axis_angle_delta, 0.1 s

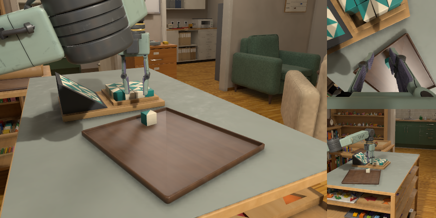R 692 141 94, 0 1 -100, 92 -40 0, 40. Base. Camera 472 -538 272, 38 86 -33, 91 -41 -2

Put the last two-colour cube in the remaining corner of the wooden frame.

position: 0.4 -2.1 -0.7; rotation: -0.04 0.04 1.00 9.5
base: 0.0 0.0 0.0
